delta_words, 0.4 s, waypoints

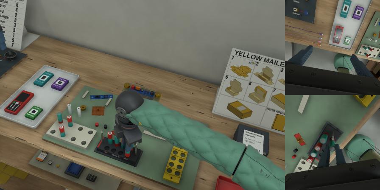R 2 789 568, -1 100 1, 46 1 -89, 16. L -515 577 842, 0 100 0, 94 0 -33, 110. Camera 1689, 5 69 72, 100 -7 0

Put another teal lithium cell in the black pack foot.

R down 10 close 16 L right 0
